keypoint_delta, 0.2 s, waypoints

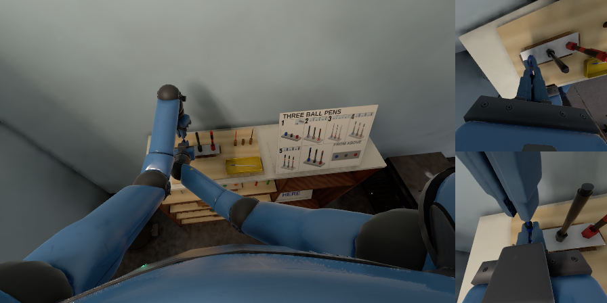R -202 773 516, -11 50 86, 99 1 12, 10. L -201 694 514, 0 100 0, 92 0 -39, 9. Base. Camera 859, 0 85 52, 100 0 0

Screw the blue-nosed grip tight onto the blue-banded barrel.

R499500500511501501491501498 L499501499492501504508501497 B500500500
